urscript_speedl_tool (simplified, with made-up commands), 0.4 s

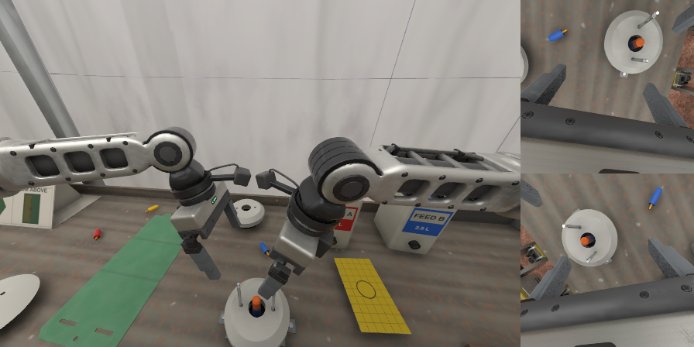R 34 292 204, -27 95 13, 43 0 90, 110. L -70 292 238, 30 95 -6, -19 0 -98, 110. Base. Camera 457, 0 48 88, 100 0 0

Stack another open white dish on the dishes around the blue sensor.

right: speedl(in_tool([0.101, 0.197, 0.070, 0.03, 0.00, -0.13]), a=5)
right: rq_move(0)
left: speedl(in_tool([-0.083, -0.205, 0.013, 0.04, 0.01, -0.14]), a=5)
left: rq_move(0)
set_base([0.000, 0.000, 0.000])
